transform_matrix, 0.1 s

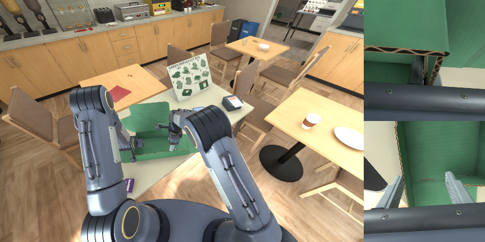R 465 139 97, -4 20 -98, 96 28 2, 64. L 479 367 18, 52 15 -84, -29 96 0, 3. Base. Camera 48 13 780, 66 10 -75, 15 -99 0
right matrix: -0.280 0.959 -0.044 0.465 0.937 0.283 0.204 0.139 0.209 0.016 -0.978 0.097; gripper: 0.064
left matrix: -0.805 -0.286 0.520 0.479 -0.240 0.958 0.155 0.367 -0.542 0.000 -0.840 0.018; gripper: 0.003
base: 0.000 0.000 0.000

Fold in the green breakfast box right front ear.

right matrix: -0.278 0.959 -0.055 0.438 0.938 0.283 0.202 0.098 0.209 0.005 -0.978 0.102
left matrix: -0.814 -0.282 0.509 0.479 -0.241 0.960 0.146 0.366 -0.529 -0.004 -0.848 0.007; gripper: 0.004
